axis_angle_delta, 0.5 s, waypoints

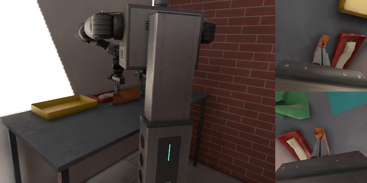R 585 -67 102, 9 15 -98, -84 -53 -15, 2. L 455 137 103, 18 0 -98, 84 53 15, 2. Base. Camera -856 340 448, 93 -26 -25, -25 -97 4

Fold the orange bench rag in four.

right position: -3.8 -2.5 -4.1; rotation: 0.57 -0.82 -0.02 6.5; gripper: 0.0
left position: -3.8 -2.4 -4.2; rotation: 0.57 -0.82 0.00 6.1; gripper: 0.0
base: 0.0 0.0 0.0
